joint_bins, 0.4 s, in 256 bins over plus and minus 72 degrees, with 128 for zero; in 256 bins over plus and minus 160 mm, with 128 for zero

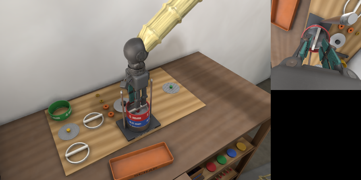R joints 134 16 38 105 132 52 -8, 713 -38 169, 0 0 -100, 88 -48 0, 32. Torso joints 597. Base. Camera 424 496 748, 37 -66 -65, -88 -47 -3

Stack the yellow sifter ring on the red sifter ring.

132 138 132 123 127 142 107 112 127 128 128 128
